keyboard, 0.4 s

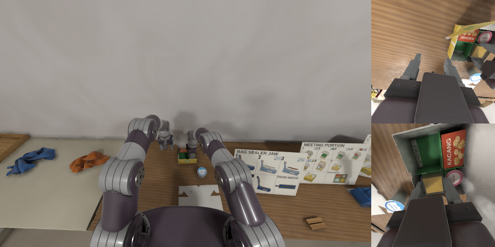R 49 831 523, 0 100 -1, -4 1 100, 53. L -131 739 514, 0 100 -1, 100 0 -2, 61. Base. Camera 1673, 0 69 72, 100 0 0

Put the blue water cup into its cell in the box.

R> r2 z15 L> z25
